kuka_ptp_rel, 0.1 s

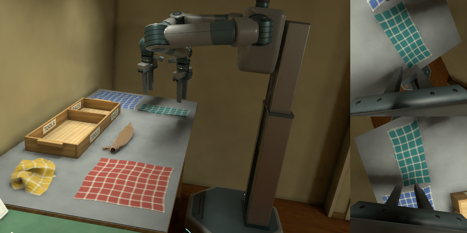R joints 87 19 -110 92 87 -78 -83, 591 -96 108, -6 -14 -99, 40 90 -16, 41. L joints 83 18 -110 126 70 -67 87, 387 -9 107, -5 -16 -99, -40 -90 16, 41. Torso joints 802. Base. Camera 253 1677 604, 9 -94 -34, -99 -13 10

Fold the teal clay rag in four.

R: PTP_REL {A1 -0.07, A2 2.15, A3 0.08, A4 2.39, A5 -0.81, A6 1.78, A7 3.60}
R: GRIP(42.1)
L: PTP_REL {A1 0.83, A2 -0.82, A3 -0.77, A4 -0.52, A5 0.18, A6 -0.67, A7 -2.99}
L: GRIP(42.3)
